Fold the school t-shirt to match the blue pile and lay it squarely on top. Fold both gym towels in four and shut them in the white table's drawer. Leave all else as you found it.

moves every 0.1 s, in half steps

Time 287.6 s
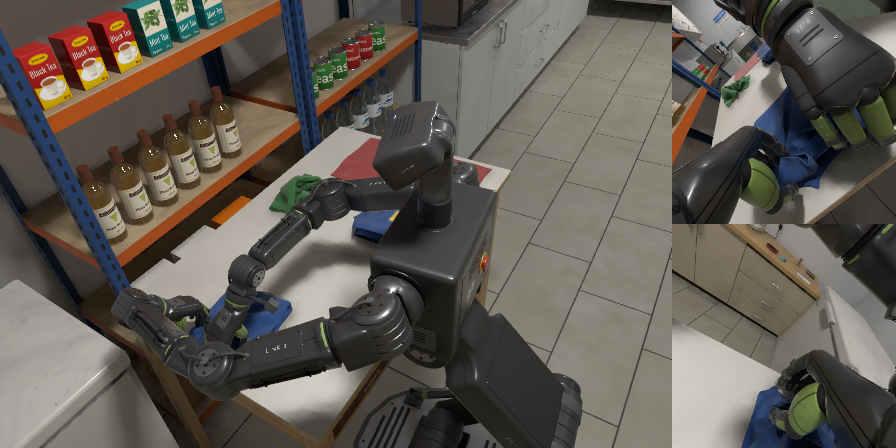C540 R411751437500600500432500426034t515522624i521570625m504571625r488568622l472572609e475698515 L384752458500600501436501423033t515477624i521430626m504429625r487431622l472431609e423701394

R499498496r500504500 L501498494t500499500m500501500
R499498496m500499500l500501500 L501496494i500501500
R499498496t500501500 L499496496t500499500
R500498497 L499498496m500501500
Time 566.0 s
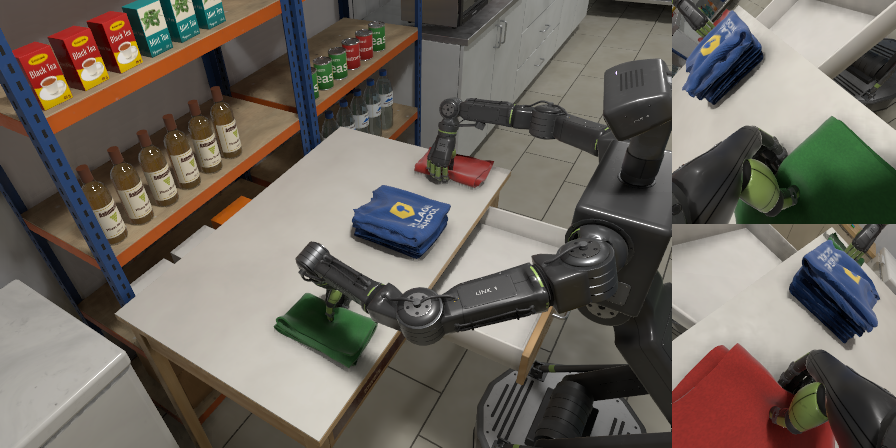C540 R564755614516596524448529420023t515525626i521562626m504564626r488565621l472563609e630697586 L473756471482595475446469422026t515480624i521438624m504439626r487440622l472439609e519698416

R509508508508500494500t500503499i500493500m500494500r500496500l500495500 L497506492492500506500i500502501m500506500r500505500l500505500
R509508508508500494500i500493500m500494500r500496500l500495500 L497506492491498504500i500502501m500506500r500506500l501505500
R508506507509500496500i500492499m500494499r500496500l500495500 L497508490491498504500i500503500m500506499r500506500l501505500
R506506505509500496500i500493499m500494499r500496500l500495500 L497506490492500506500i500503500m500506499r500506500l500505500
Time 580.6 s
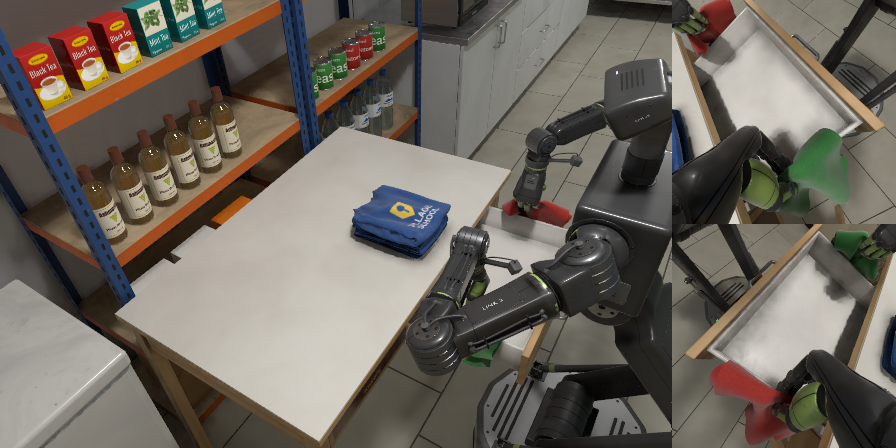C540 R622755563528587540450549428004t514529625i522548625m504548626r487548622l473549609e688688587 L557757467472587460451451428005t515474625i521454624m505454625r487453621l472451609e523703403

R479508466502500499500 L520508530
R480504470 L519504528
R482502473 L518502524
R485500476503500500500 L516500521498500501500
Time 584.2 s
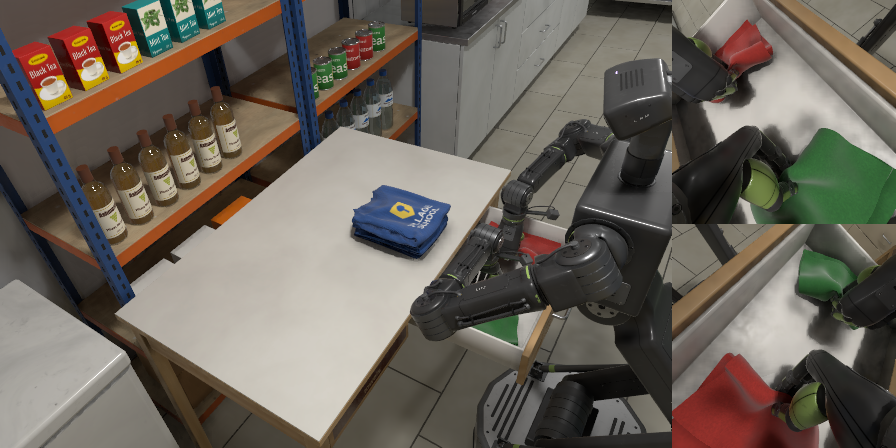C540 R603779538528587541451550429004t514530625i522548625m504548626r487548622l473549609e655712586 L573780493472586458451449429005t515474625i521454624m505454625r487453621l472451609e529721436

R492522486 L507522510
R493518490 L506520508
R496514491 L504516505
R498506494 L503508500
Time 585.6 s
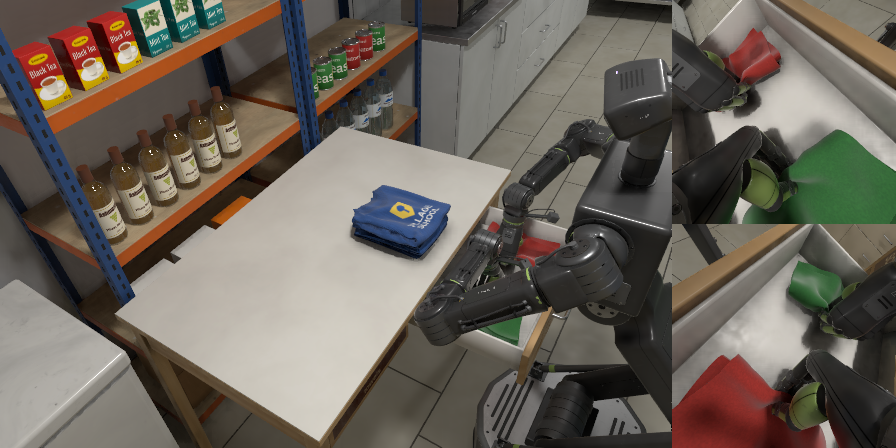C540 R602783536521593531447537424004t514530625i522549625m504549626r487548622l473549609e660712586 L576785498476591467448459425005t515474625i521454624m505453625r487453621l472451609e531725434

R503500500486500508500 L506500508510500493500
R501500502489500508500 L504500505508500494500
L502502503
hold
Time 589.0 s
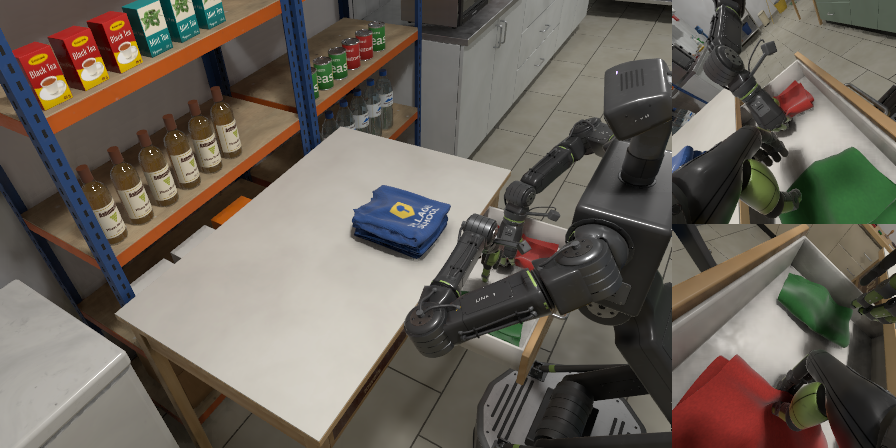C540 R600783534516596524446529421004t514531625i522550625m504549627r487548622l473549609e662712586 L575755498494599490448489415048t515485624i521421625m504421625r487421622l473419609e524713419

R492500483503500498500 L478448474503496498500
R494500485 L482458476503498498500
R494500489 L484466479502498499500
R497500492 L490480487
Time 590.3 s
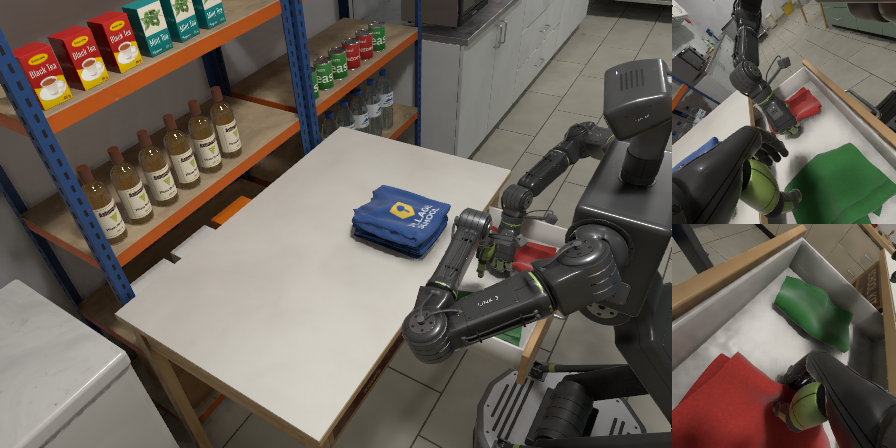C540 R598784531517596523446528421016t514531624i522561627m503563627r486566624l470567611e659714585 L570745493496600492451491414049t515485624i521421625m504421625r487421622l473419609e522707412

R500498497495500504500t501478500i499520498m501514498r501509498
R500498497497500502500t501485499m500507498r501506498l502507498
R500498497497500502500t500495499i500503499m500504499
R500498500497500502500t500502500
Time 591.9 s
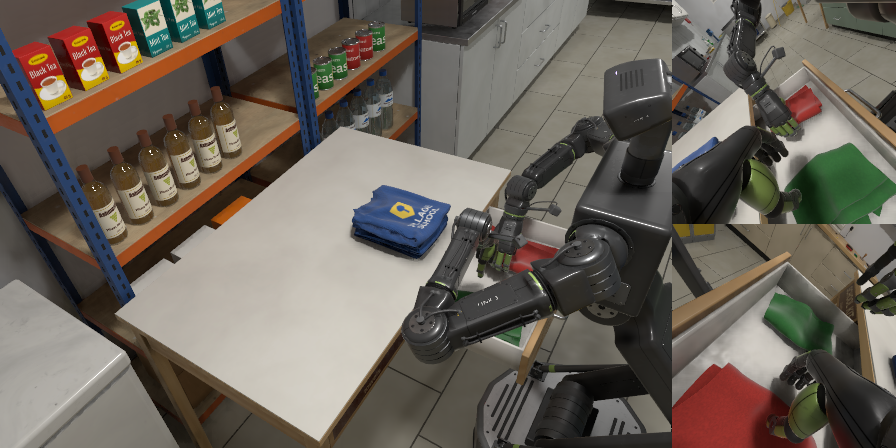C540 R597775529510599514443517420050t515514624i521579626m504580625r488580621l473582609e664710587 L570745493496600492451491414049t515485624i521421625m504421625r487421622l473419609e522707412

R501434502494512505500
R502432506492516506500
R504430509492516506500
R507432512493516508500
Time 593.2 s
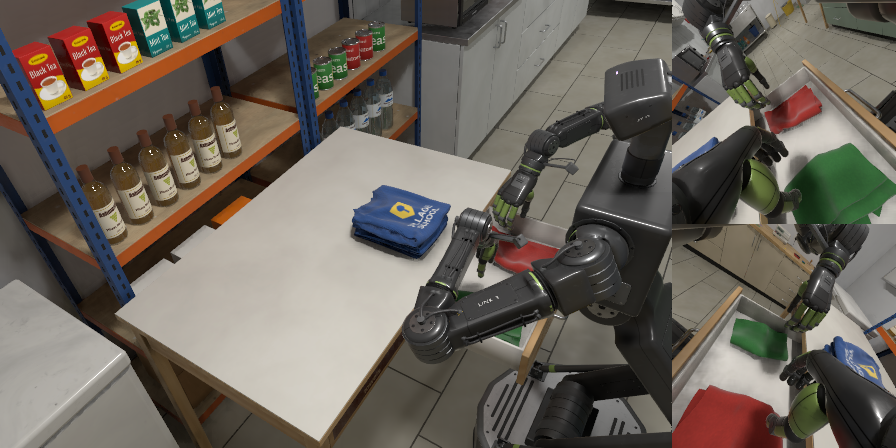C540 R599743535500600500424500435050t515514624i521579626m504580625r488580621l473582609e682693588 L570745493496600492451491414049t515485624i521421625m504421625r487421622l473419609e522707412

hold
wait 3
R499498498 B497501500
B489504500
R502498496 B477509500
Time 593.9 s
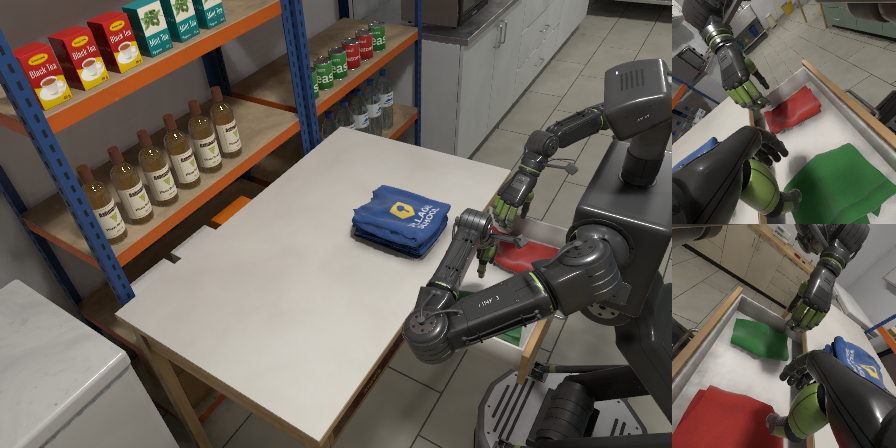C540 R600744534501600499424500435050t515514624i521579626m504580625r488580621l473582609e683693587 L571745492496600492451491414049t515485624i521421625m504421625r487421622l473419609e523707410

B465514500
B454518500
B447521501
B443523501
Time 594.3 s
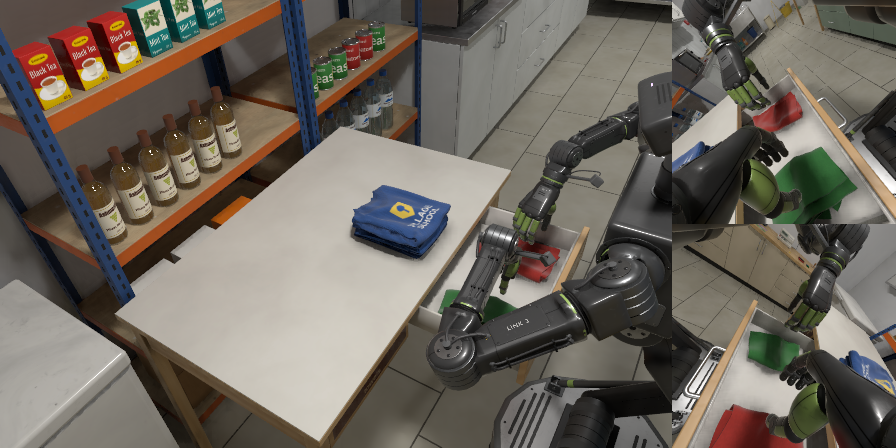C540 R612743517500600500424500435050t515514624i521579626m504580625r488580621l473582609e694693570 L582745474496600492451491413049t515485624i521421625m504421625r487421622l473419609e534707393

B441523500
B442523500
B447521500
B453518500
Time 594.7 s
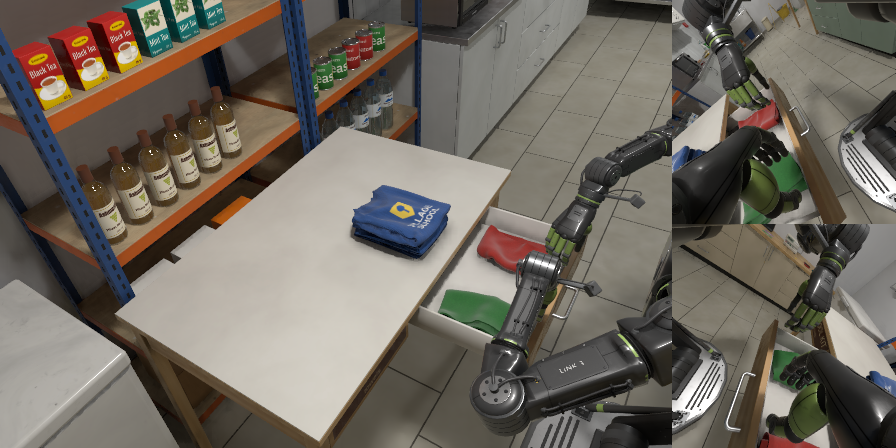C540 R626743495500600500424500435050t515514624i521579626m504580625r488580621l473582609e709693548 L597745452496600492451491413049t515485624i521421625m504421625r487421622l473419609e549707372

B461515500
B472511501
B485506501
hold
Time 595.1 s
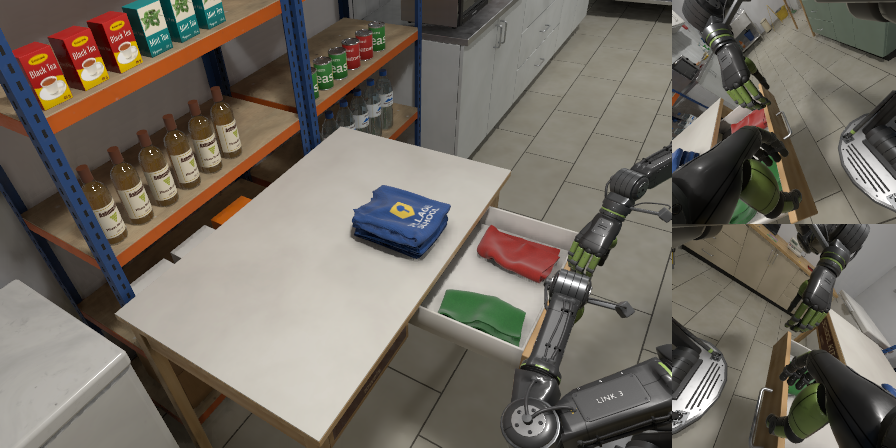C540 R634743483500600500424500435050t515514624i521579626m504580625r488580621l473582609e716693537 L605744440496600493451492413049t515485624i521421625m504421625r487421622l473419609e557707360

hold
L500500503500500500500
L503498498
hold
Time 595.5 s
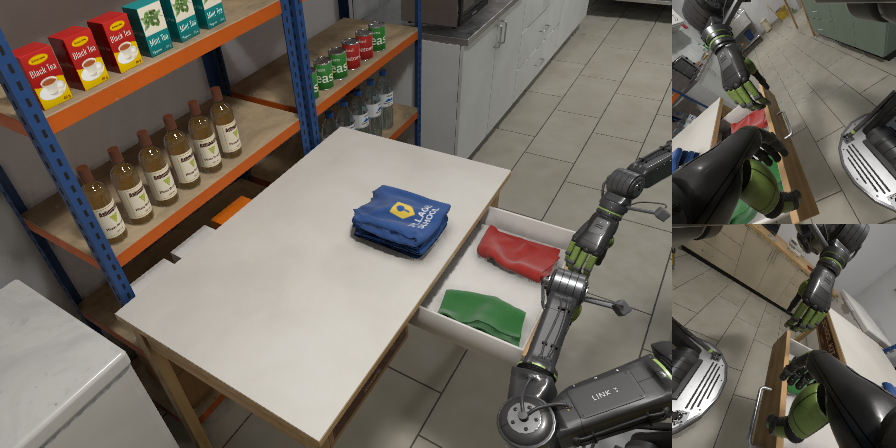C540 R633744484501600500424500435050t515514624i521579626m504580625r488580621l473582609e716693537 L604745442496600492451491413049t515485624i521421625m504421625r487421622l473419609e557707360

hold
hold
hold
R489498498500506500500t500502500i500498499m500498500r500498500l500498500 L496496495500498500500
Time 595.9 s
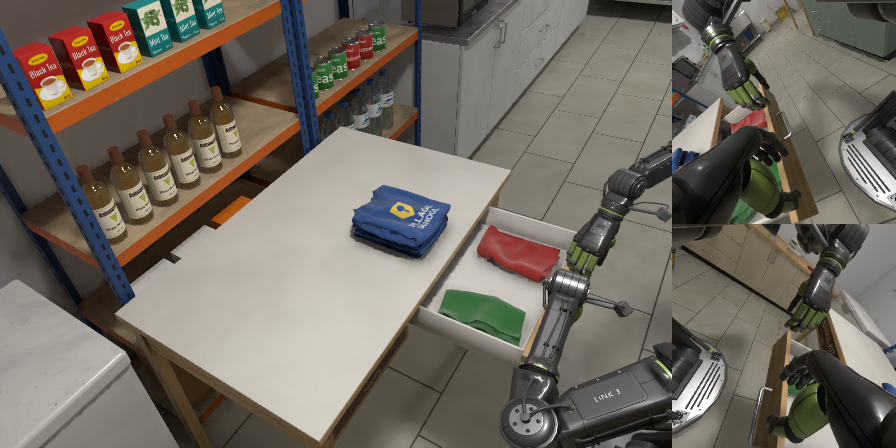C540 R633744484501600500424500435050t515514624i521579626m504580625r488580621l473582609e716693537 L604745441496600493451491413049t515485624i521421625m504421625r487421622l473419609e557707360

R479498496498512501500t500505500i500497499m500499500 L492494489500496500500
R470498493497518502500t500502500i500499499m500498500 L488492484502494499500
R465500494500522503500t500506500i500497500 L488490481503494500500
R460500493500524503500t499499500i500501500 L484490479503494500500
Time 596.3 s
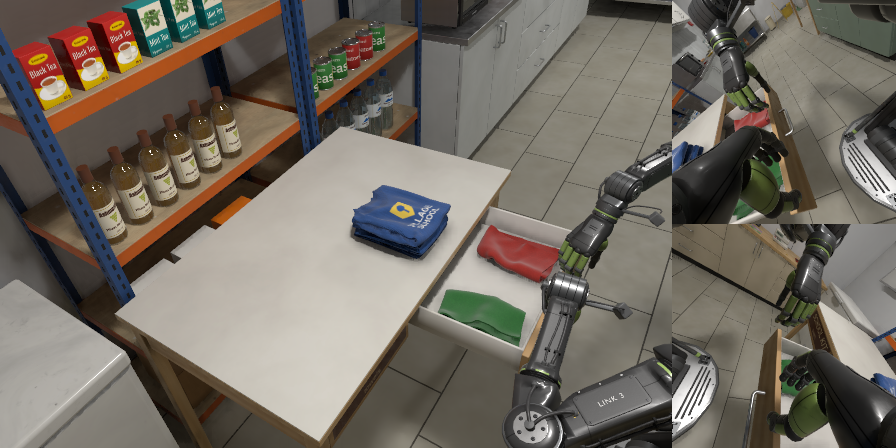C540 R627744483499600499417499444045t516518624i521577625m504578625r488578621l473580609e711696538 L602743439496600493454492411049t515485624i521421625m504421625r487421622l473419609e557706355

R455500494497526502500 L483488478502492499500
R450500493497528502500 L482488476502490499500
R447502493498532504500 L481488474502490499500
R443502491496534505500t500499500 L478486474502490499500
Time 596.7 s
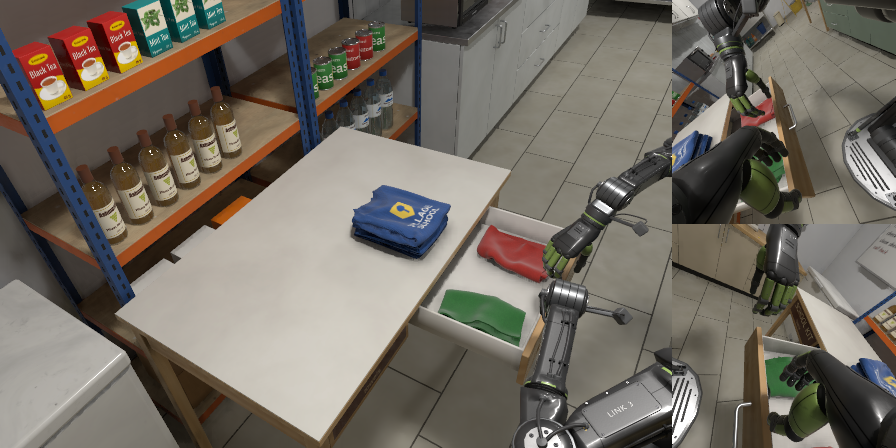C540 R616744482497600497407496463046t515517624i521578625m504577625r488578621l473580609e701702539 L598741434497600494460494408049t515485624i521421625m504421625r487421622l473419609e559703347

R443502491496534505500 L480484473502490499500
R454502492498528504500 L483488478501492502500
R465502494500522503500 L487490482501494502500
R469502496500520503500 L489492486500494500500
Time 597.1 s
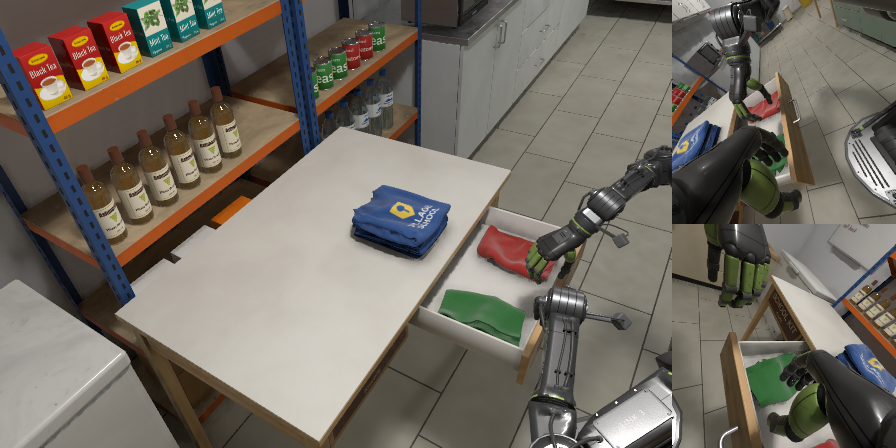C540 R606745480494600495402493484046t515516624i521578625m504577625r488578621l473580609e690708537 L594739430497600496466495406049t515485624i521421625m504421625r487421622l473419609e561699339

R468502494498522501500 L491492484502494499500
R457504492498526504500 L484488479502492499500
R442506489498532504500 L480484473502490499500
R432510486498534504500 L476484471503488500500
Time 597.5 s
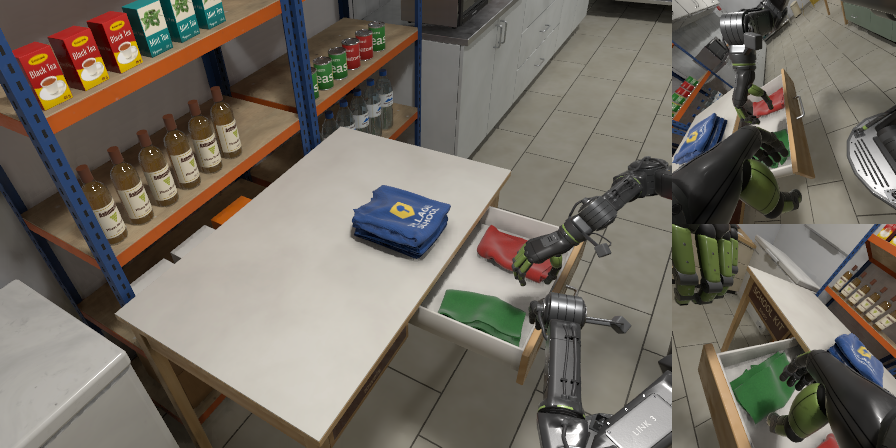C540 R596746479491599495400491504046t515516624i521578625m504577625r488578621l473580609e680715533 L590737425499600496472496404049t515485624i521421625m504421625r487421622l473419609e564696332

R426514485499534506500e426532465 L476486471503488500500
R426518485498532507500 L478486471502488499500
R428522487498532507500 L480484473502490499500
R433526488499532506500 L481484474502490499500
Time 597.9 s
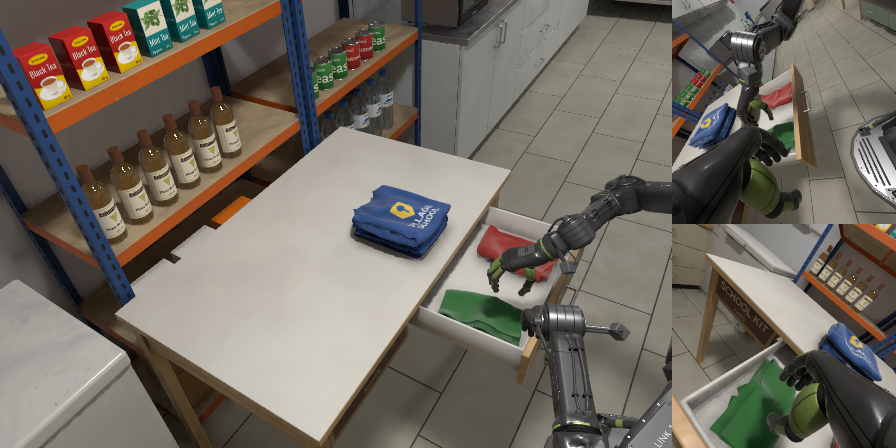C540 R579750476486599495405488528046t515516624i521578625m504577625r488578621l473580609e664722524 L585734419499600498480498402049t515485624i521421625m504421625r487421622l473419609e569691323

R439528489499532506500 L482486476502490499500
R447528490499530506500 L483486478501490502500
R458530491499528506500 L483486480501490502500
R470530493499524506500 L485488484502492499500
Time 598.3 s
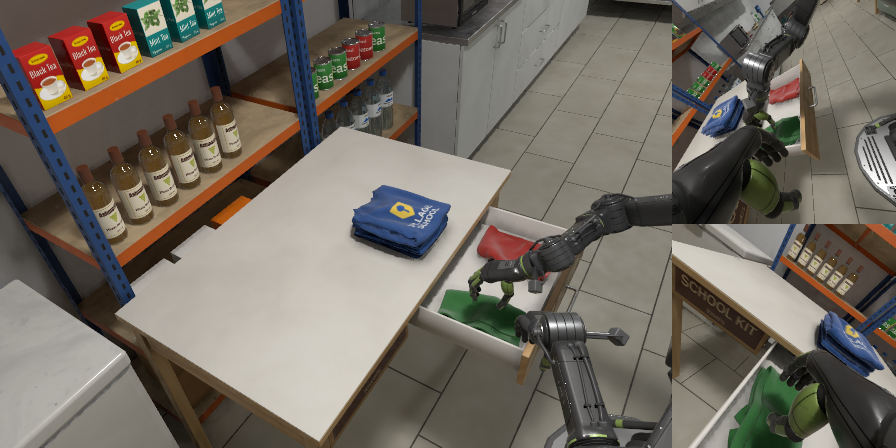C540 R567757473482598498414485549046t515516624i521578625m504577625r488578621l473580609e654727514 L580731414499600499487499401049t515485624i521421625m504421625r487421622l473419609e575686316

R476532495498522504500e479516468 L488490484502494499500
R482536496500516503500e486514475 L492492486500494500500
R488540497500510503500e493516478 L494492489
R492540496500508503500e500516480 L496494495500498500500
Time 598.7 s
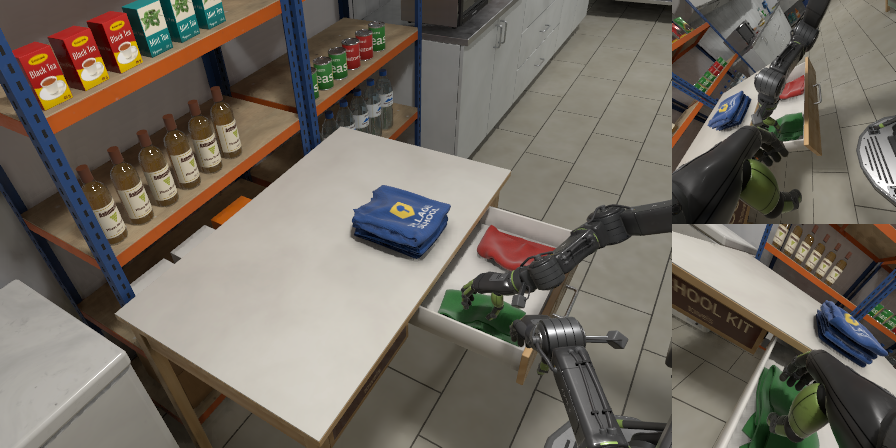C540 R562765472480598499421484559046t515516624i521578625m504577625r488578621l473580609e651731508 L578730411500600500491500400049t515485624i521421625m504421625r487421622l473419609e578684313

R494538499501506504500
R496534498500504503500
R499528498500504503500
R502516499
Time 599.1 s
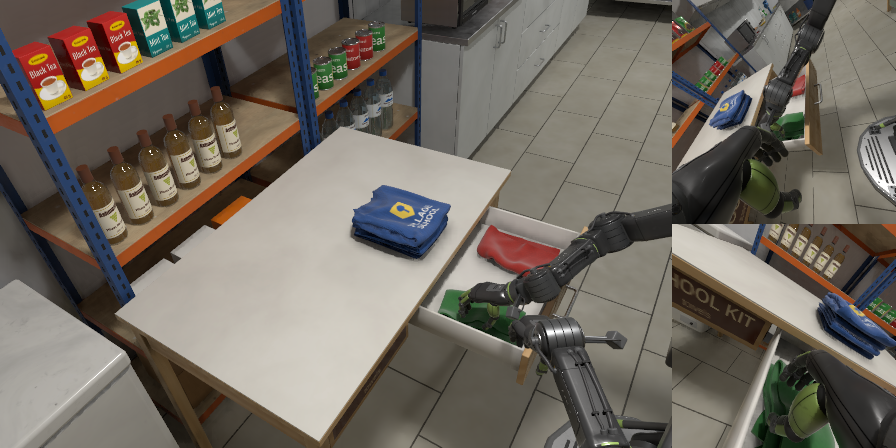C540 R560773472478598500424483562046t515516624i521578625m504577625r488578621l473580609e652734504 L577730411500600500492500400049t515485624i521421625m504421625r487421622l473419609e578683313

R503504500500502500500
L503498500
hold
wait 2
R504496502 L504498502
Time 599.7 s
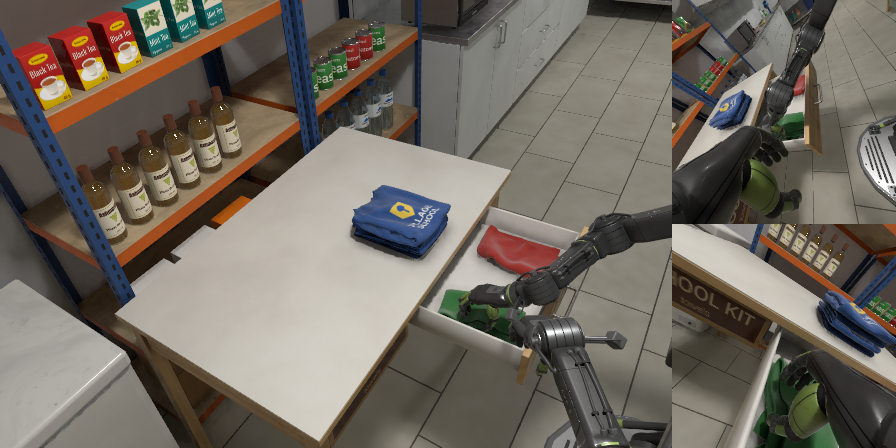C540 R560773472478598500424483563046t515516624i521578625m504577625r488578621l473580609e652734504 L577730411500600500492500400049t515485624i521421625m504421625r487421622l473419609e578683313

hold
L504498502
hold
hold
R503502500
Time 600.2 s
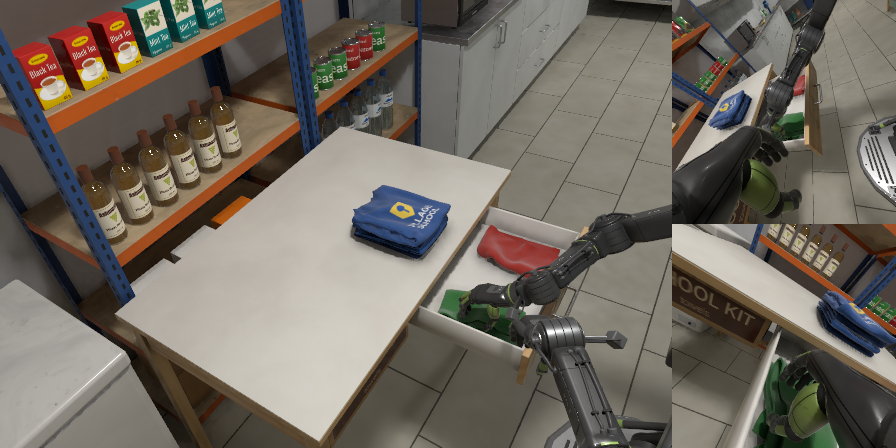C540 R561773472478598500424483563046t515516624i521578625m504577625r488578621l473580609e652734504 L578730411500600500492500400049t515485624i521421625m504421625r487421622l473419609e578683313

R503508500
R503514500
R503518500
R503520500
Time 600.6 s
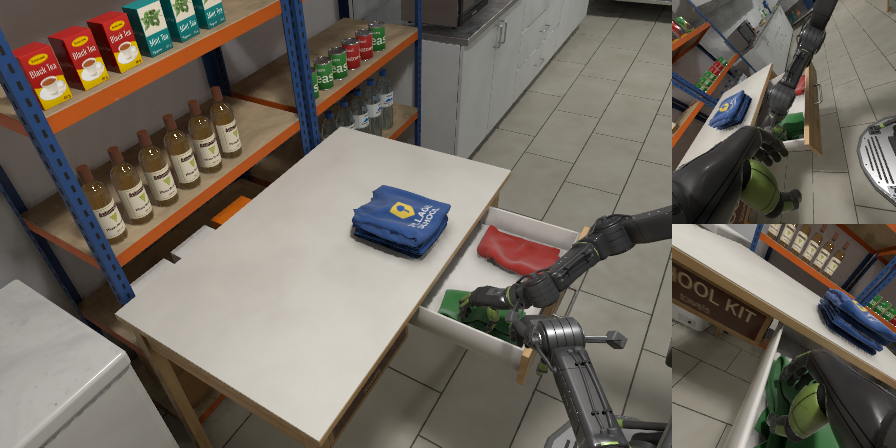C540 R561776472478598500424483563046t515516624i521578625m504577625r488578621l473580609e653735504 L578730411500600500492500400049t515485624i521421625m504421625r487421622l473419609e578683313

R503520500
R503518500
R503518500
R503516500
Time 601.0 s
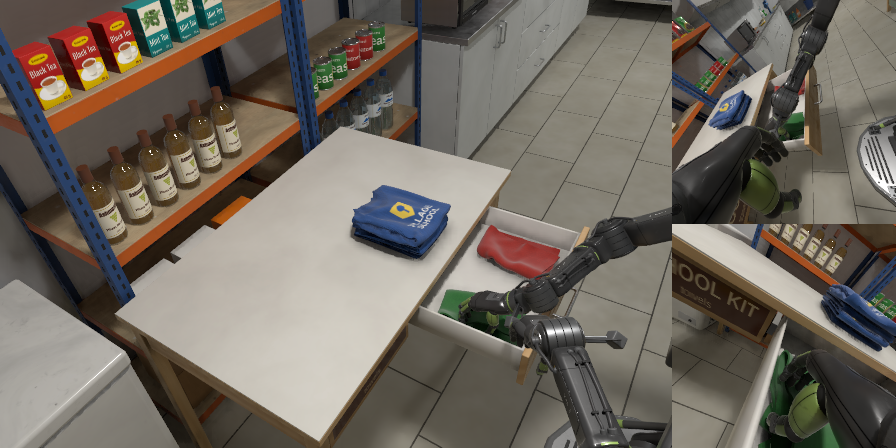C540 R561781472478598500424483563046t515516624i521578625m504577625r488578621l473580609e654737502 L578730411500600500492500400049t515485624i521421625m504421625r487421622l473419609e578683313

R503512500e498498501
hold
Ri500500501m500500501
hold
hold
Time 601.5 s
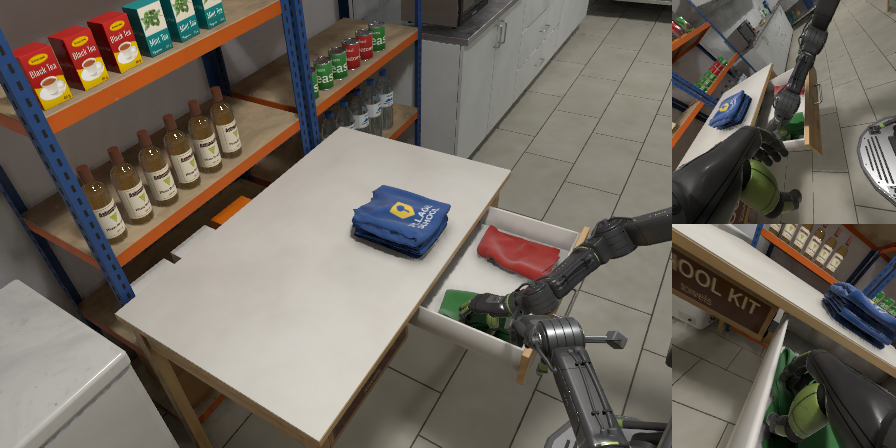C540 R561782472478598500424483563046t515516624i521578626m504577625r488578621l473580609e653737503 L578730411500600500492500400049t515485624i521421625m504421625r487421622l473419609e578683313

R501500502
R501502502m500501500
hold
R503502500
hold
R503502500
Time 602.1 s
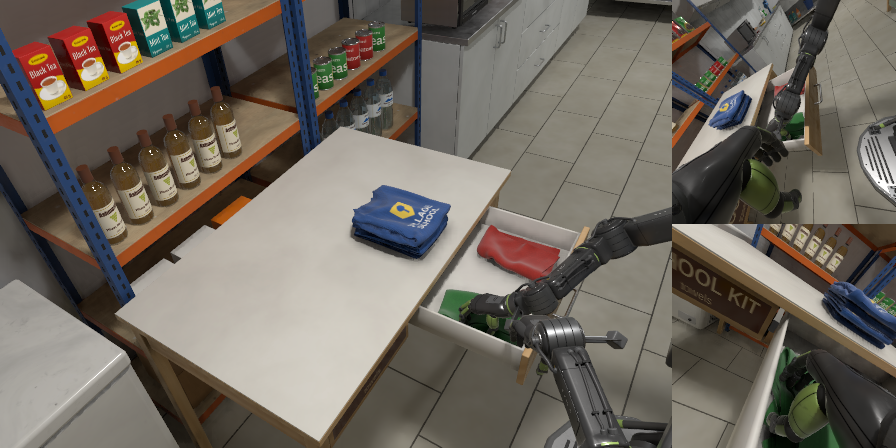C540 R561783472478598500424483563046t515516624i521578626m504577625r488578621l473580609e653737503 L578730411500600500492500400049t515485624i521421625m504421625r487421622l473419609e578683313

hold
R501502502
R501504502m500501501r499501501
hold
R503502500500500500500m500502501
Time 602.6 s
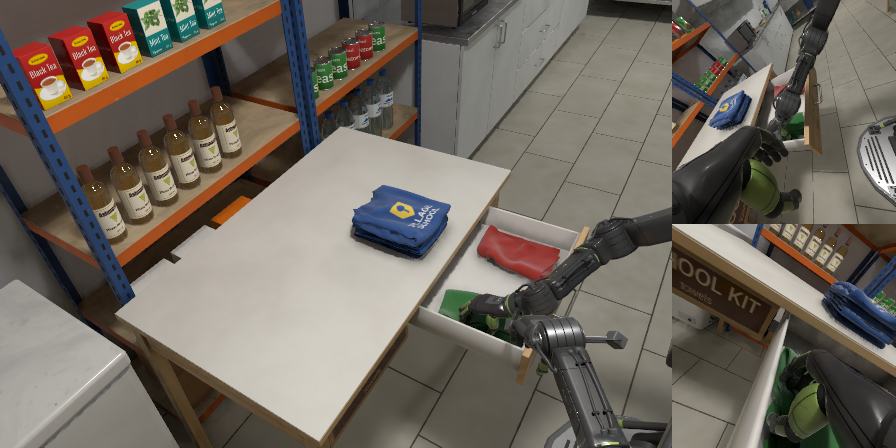C540 R561783472478598500424483563046t515516624i521578626m504577625r487578622l473580609e653737502 L578730411500600500492500400049t515485624i521421625m504421625r487421622l473419609e578683313

hold
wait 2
R501504502500500500500
R501504502501500502500t500500501
R503504500504500505500r501500500
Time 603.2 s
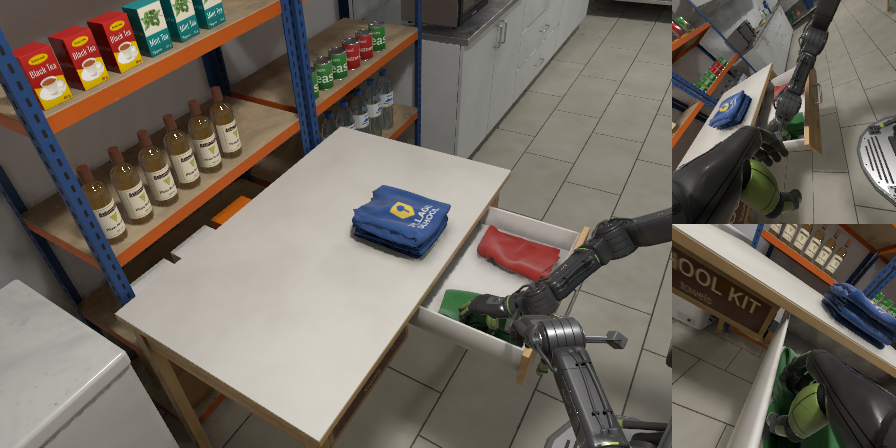C540 R561783472477597501424481563046t515516624i521578626m504577625r487578622l473580609e654737502 L578730411500600500492500400049t515485624i521421625m504421625r487421622l473419609e578683313

R504504499505500506500
R503506500505500506500r501500499
R503506500505500506500
hold
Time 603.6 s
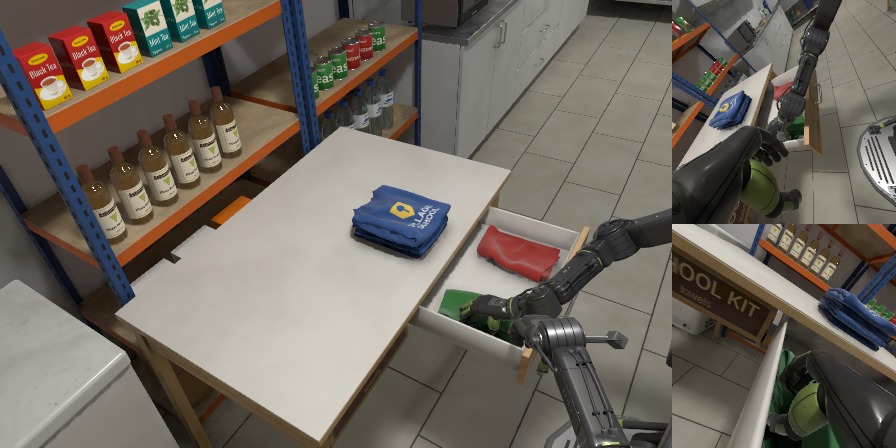C540 R561783472472596505425475562046t515517625i521578626m504578626r488578621l473580609e655738502 L578730411500600500492500400049t515485624i521421625m504421625r487421622l473419609e578683313

R502506503t501500500m500501500
R502504503
Rm500500499r499500500
R501502502
hold
Rt500499499m500499500
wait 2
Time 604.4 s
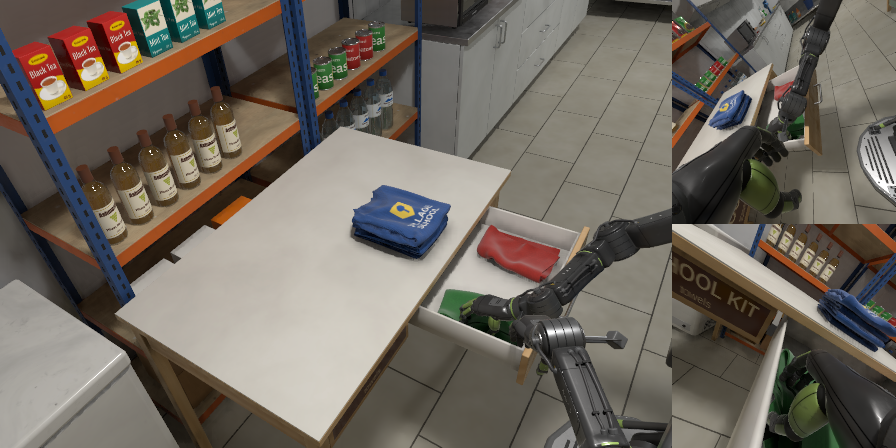C540 R561783472472596505425475562046t515517624i521578626m504578625r487578621l473580609e655738502 L578730411500600500492500400049t515485624i521421625m504421625r487421622l473419609e578683313

R503502500t500486500i500512500m501512501r500512500l500512499
R506502501498498497500t500470499i500523500m501527500r501522500l499521495
R507502500496496495500t501465497i500524499m501537498r501529499l499522493
R509506498496496495500t500465492m500529496r500518500
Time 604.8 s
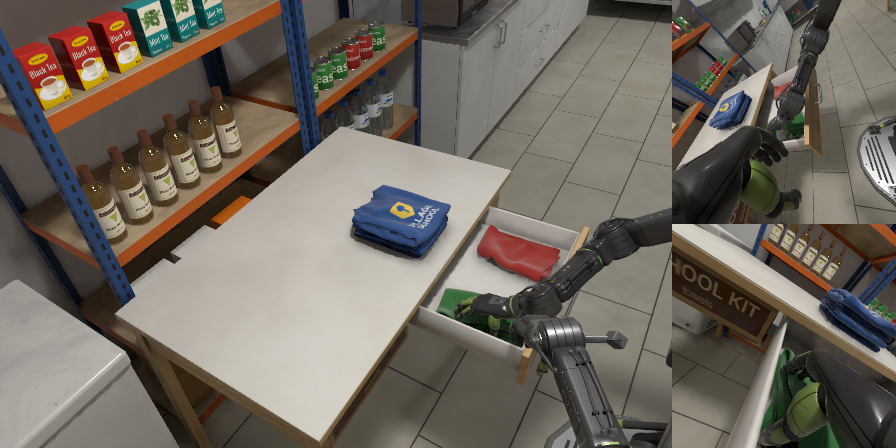C540 R561782472474597503424478561096t517491624i521602626m505609625r488603621l472602604e655738503 L578730411500600500492500400049t515485624i521421625m504421625r487421622l473419609e578683313

R510508497496498495500t500476490i500507498m499507499l500505498
R509504498498498497500t499487493m499494501l500501499
R509500498498496497500t499496497
R508498497t499502501
